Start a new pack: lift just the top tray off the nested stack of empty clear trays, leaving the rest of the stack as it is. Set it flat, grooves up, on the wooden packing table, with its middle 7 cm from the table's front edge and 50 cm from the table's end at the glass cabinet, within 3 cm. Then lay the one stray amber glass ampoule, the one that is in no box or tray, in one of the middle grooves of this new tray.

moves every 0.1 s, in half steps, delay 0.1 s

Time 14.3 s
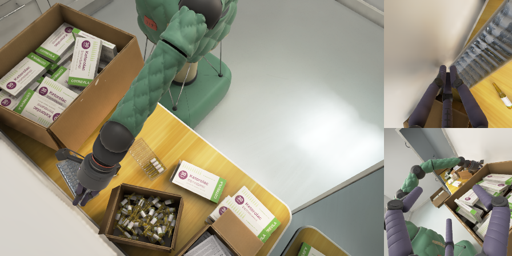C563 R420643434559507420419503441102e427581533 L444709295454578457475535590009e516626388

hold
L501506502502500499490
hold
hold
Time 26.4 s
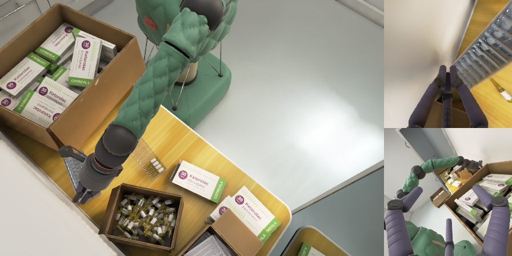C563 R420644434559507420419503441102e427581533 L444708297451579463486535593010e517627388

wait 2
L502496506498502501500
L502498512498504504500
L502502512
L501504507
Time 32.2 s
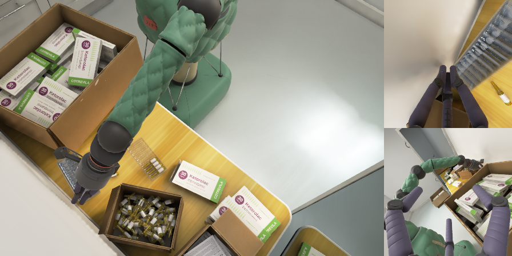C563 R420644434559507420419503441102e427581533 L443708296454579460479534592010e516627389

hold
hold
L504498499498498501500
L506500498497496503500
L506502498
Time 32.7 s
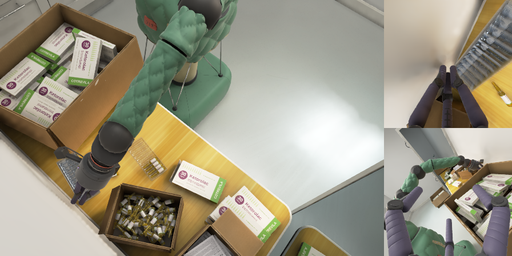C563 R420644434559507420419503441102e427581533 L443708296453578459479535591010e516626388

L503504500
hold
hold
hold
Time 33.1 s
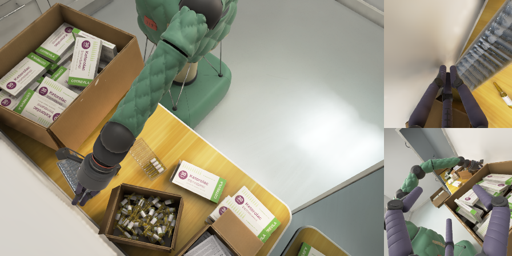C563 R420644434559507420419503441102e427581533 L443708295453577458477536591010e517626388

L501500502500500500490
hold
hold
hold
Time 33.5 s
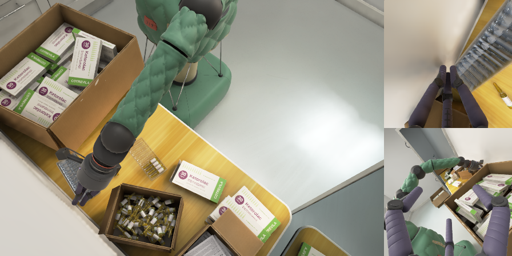C563 R420644434559507420419503441102e427581533 L443709295453577458477536591009e517626388

hold
hold
hold
hold
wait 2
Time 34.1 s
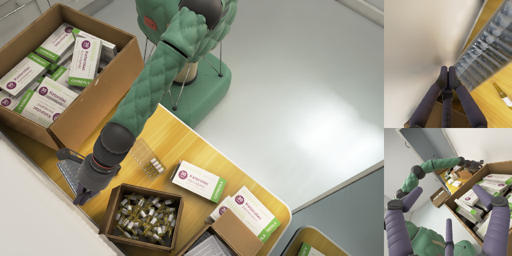C563 R420644434559507420419503441102e427581533 L443709295453577458477536591004e517627388

L501498502
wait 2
L503498503502500499500
L503500503505500496500
L503500503505500493500
L503500503505500493500
L503500503505500493500
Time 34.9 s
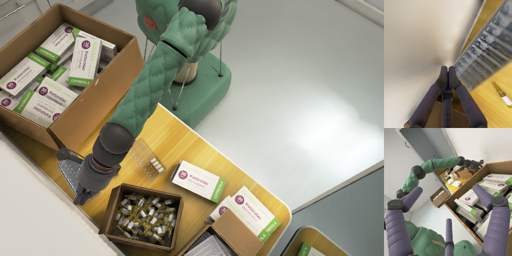C563 R420644434559507420419503441102e427581533 L443709295454579459478535591004e516627388

L504500505505500493500
hold
hold
hold
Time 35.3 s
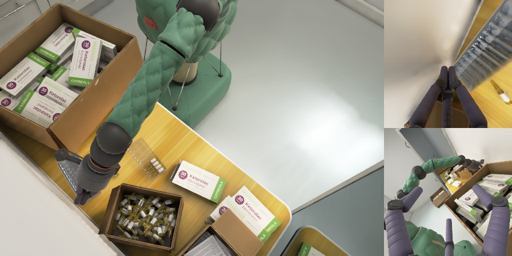C563 R420644434559507420419503441102e427581533 L444709296456581461479533592004e515628388

L501500502502500499500
hold
hold
hold
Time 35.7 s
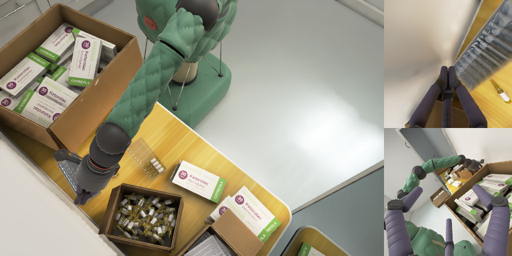C563 R420644434559507420419503441102e427581533 L444709296457582461479533592004e515628388

L501500504503500497500
L501502504505500493500
L501502504508500491500
L501502504508500488500
L501498504
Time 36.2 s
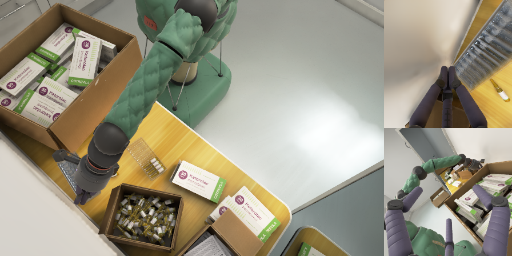C563 R420644434559507420419503441102e427581533 L444709296459583463480532593004e514629388

L502494506
L504484505
L505472506
L507450505500500503500
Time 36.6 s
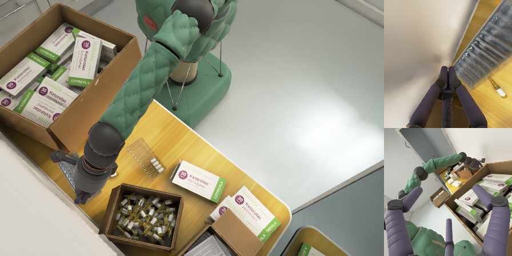C563 R420644434559507420419503441102e427581533 L444709296462586465481530594004e512630388

L509434505498500504500
L511434504498502504500
L508444504498502504500
L505462503
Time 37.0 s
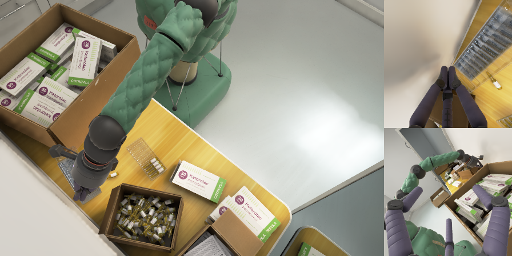C563 R420643434559507420420503441102e427581533 L445701297461585465481530593004e514625390

hold
hold
hold
hold
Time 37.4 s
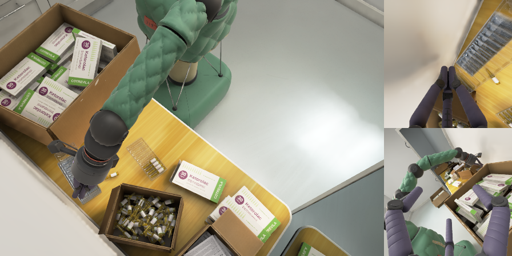C563 R420644434559507420419503441102e427581533 L446697297460584465481530593004e516622390

L515494511498498501500
L531494521498494501500
L558490543497488503500
L582492565497484503500
L600496583497484503500
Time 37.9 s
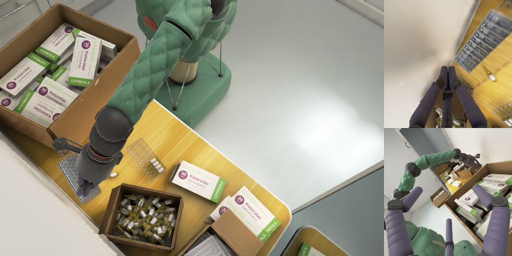C563 R420644434559507420420503441102e427581533 L449696299460584463478531593004e519617392

L607504596497484503500
L608516600497486503500
L608526600497488503500
L600530596500490503500
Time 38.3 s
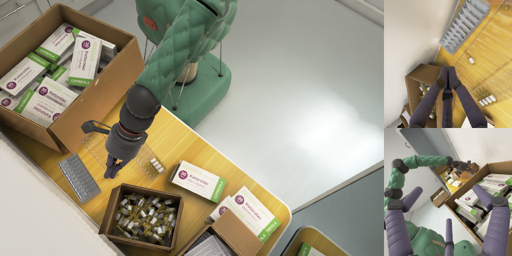C563 R420643434559507420420503441102e427581533 L465697312462582457469533589004e533601399

L593530591500490503500
L580526582500492503500
L569522571498492501500
L558520561
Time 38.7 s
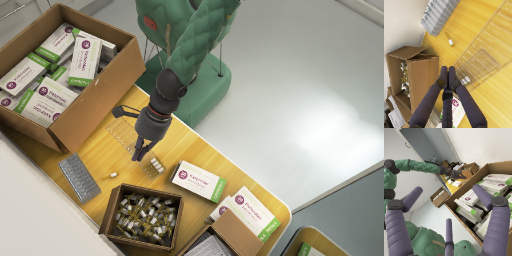C563 R420644434559507420420503441102e427581533 L481702326464581454464533587004e543594407

L553518555500494500500
L554526556
L560536560500496500500
L560546560500496500500
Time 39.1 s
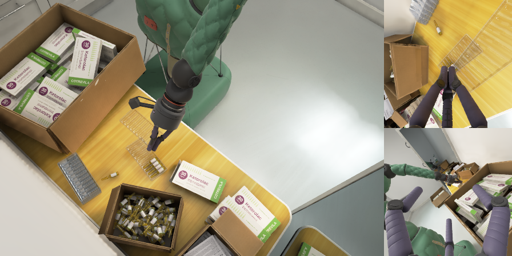C563 R420644434559507420420503441102e426581533 L490705335465581452461534586004e548595416

L553552552
L540550539
L529542526
L516530516
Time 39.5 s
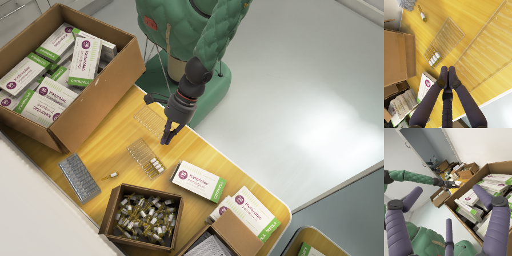C563 R420643434559507420420503441102e426581533 L499714344465580452460534585004e552602424

L509518508
L504510505498500501510
L501504502498500501504
L501500502
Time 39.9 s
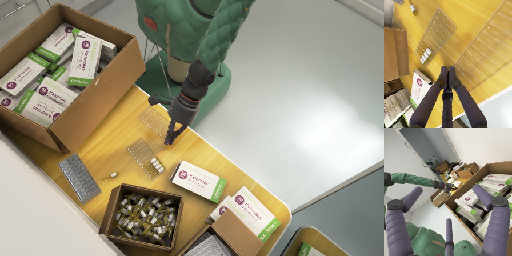C563 R420644434559507420419503441102e426581533 L500717345465581452460534585004e552604425

hold
hold
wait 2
L501494502
L498488501
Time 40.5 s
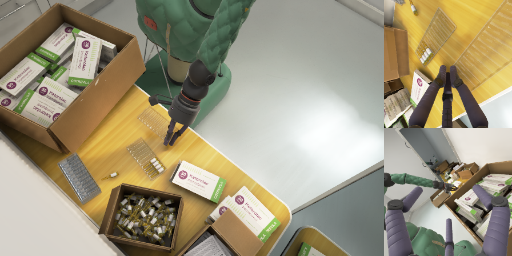C563 R420644434559507420419503441102e426581533 L500718345465580451459534585010e552604425

L491472495
L484460487
L484464487
hold
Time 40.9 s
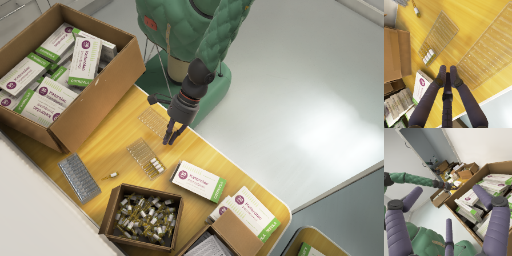C563 R420644434559507420419503441102e426581533 L499715344465580451459534585010e552602425

Le497500500
hold
Le498512510
hold
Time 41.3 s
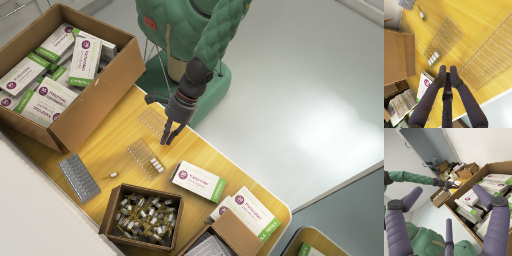C563 R420643434559507420419503441102e426581533 L498712343465580451459534585010e552601424

Le499514514
Le498516517
Le498524525
L498494501500500500514e495528525
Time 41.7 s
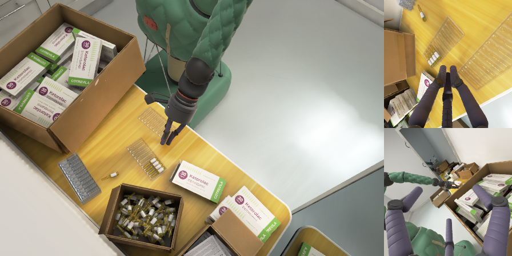C563 R420644434559507420419503441102e426581533 L498712343465580451459534585010e552602427

L480484485501504502500e491520508
L459472469501510502500
L436472451500520503500
L423480441501530504500
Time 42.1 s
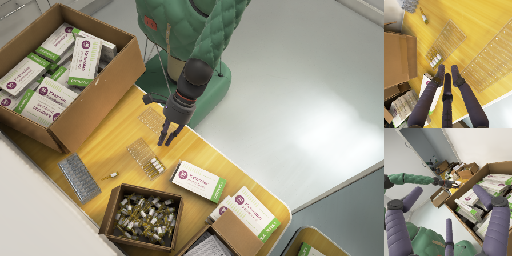C563 R420644434559507420419503441102e426581533 L496711341464580452461533586022e551605429

L414492436502538506500
L408498433501544507500
L407500434501546507500
L411502436499544508500
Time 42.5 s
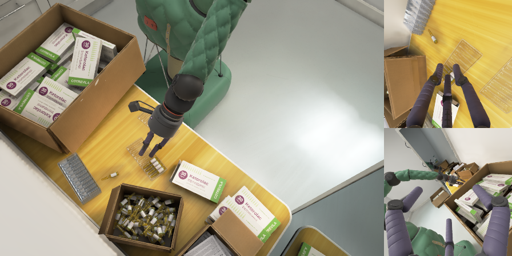C563 R420644434559507420419503441102e427581533 L483709331455580461476531592024e545610418

L426500447501536507500
L444500461499528506500
L467498475
hold
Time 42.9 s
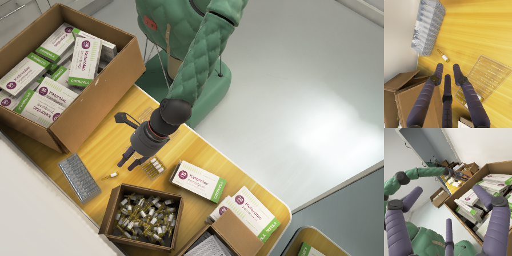C563 R420644434559507420419503441102e427581533 L470710322445579472495530595024e538619408

L495498497498504501500
hold
hold
hold
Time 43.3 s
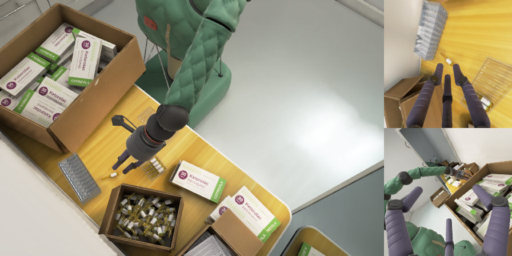C563 R420643434559507420419503441102e427581533 L468710321443578474498531595024e537621406

L493500498
L485504494
L469510487
L459516482
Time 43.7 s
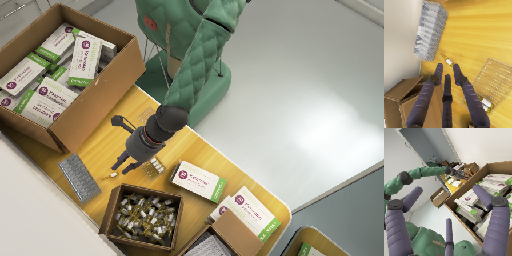C563 R420643434559507420419503441102e427581533 L467710320443578474499531595024e537621405

L459522482
L467526485
L480524491
L489520496498500501500
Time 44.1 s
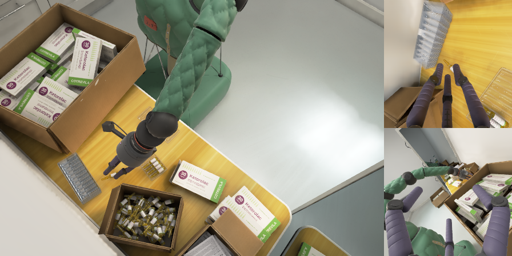C563 R420644434559507420419503441102e427581533 L461714317443578474499531595024e532626402

L496514498
L500508500
L500504500
hold
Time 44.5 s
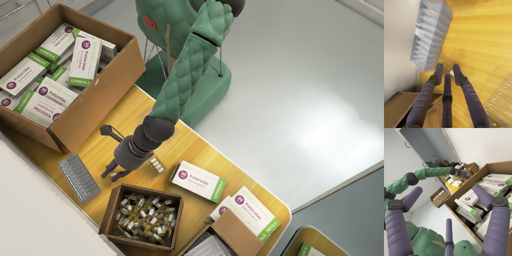C563 R420644434559507420419503441102e427581533 L460717317443578474499531595024e531628401

hold
L501498502500500500486
hold
hold
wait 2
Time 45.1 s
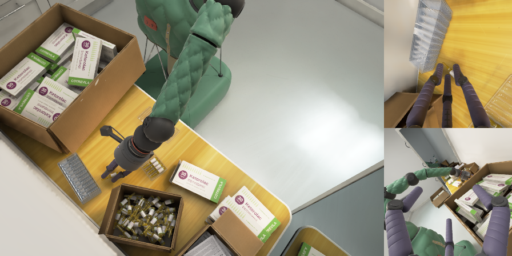C563 R420644434559507420419503441102e427581533 L460718316443578474499531595024e531629401

hold
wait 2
L501488504
L505478509
L514462520
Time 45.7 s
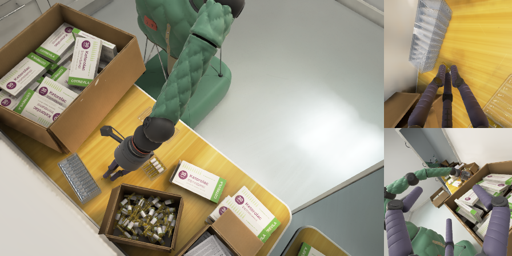C563 R420644434559507420419503441102e427581533 L460718317443578474499531595013e531628401

L526448535500496500500
L543444558500490500500e538438559
L559450581500480500500
L573466598500470500500
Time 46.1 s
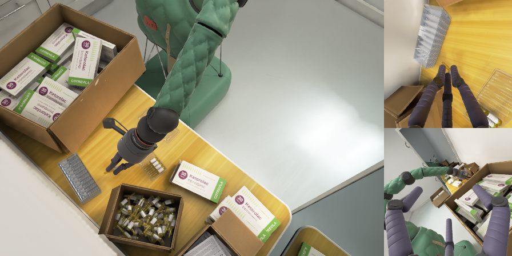C563 R420644434559507420420503441102e427581533 L463712321443578472497531595013e535622405

L583482610500462500500
L588492616500458500500
L588496616502456499500
L579500606502460499500
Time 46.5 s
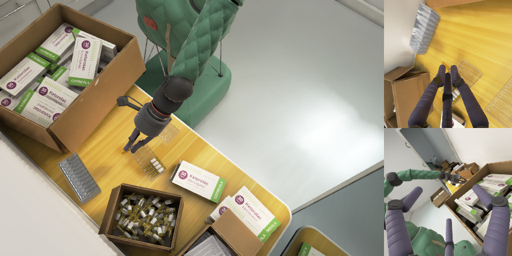C563 R420644434559507420420503441102e426581533 L475707337449577462479532593013e544610421

L568504592500468500500e534426526
L559512578500474500500
L552522569500482500500
L547532560
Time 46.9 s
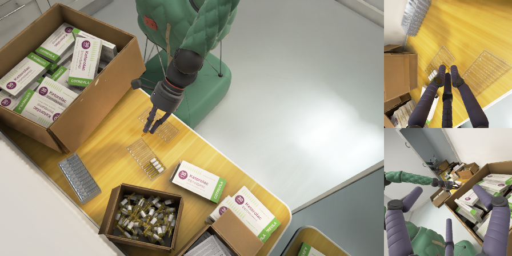C563 R420644434559507420420503441102e426581533 L487708353458577452461532586013e551597429

L537530545500494500500
L525524531
L514514517
hold
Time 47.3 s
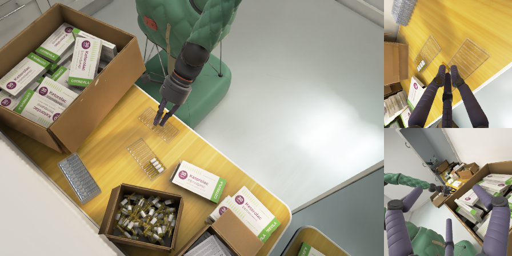C563 R420644434559507420420503441102e426581533 L492713360460577451458532585013e553597431

hold
hold
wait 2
L501500502
L504502502500502500500
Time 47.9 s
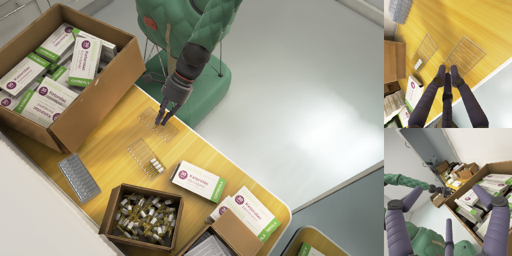C563 R420644434559507420419503441102e426581533 L493714361460577451457532585013e553598432

L505508503
L505510503
L504512502
L501510502
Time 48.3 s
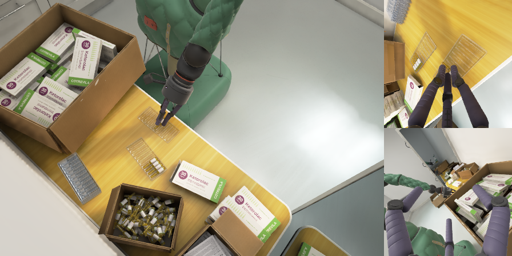C563 R420644434559507420419503441102e426581533 L494715361460577451458532585013e553598431

L501508502
L501506502
hold
hold
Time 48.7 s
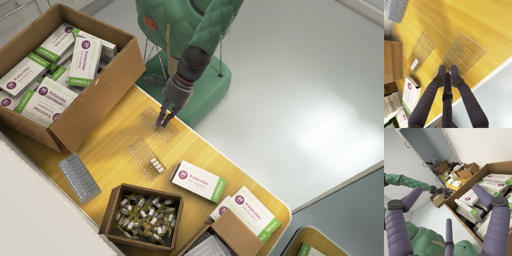C563 R420644434559507420419503441102e426581533 L494717361460577451458532585013e552599430

hold
L501500502500502500510
L501498502500502500504
hold
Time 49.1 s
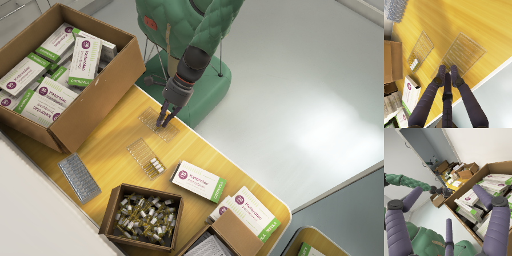C563 R420644434559507420419503441102e426581533 L494717361459577451459532585013e552600429

hold
hold
L501494502
L501486502
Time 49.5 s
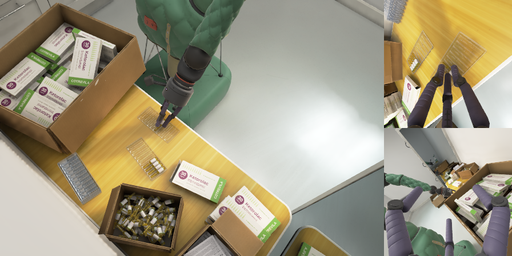C563 R420644434559507420419503441102e426581533 L494717361459577452459532585016e552599429

L507468502
L515446503500500500533
L532426505
L549412506
